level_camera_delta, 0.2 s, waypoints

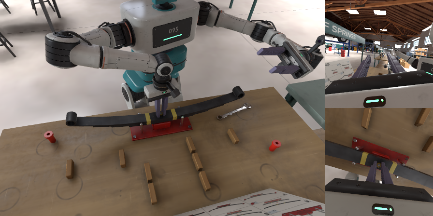R 12 656 545, 0 100 1, -91 0 -41, 16. L 343 351 515, -88 -25 -41, -34 -27 90, 62. Base. Camera 743, 2 75 66, 100 -3 0

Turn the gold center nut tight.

R502500497499552500484 L501500499 B500500500
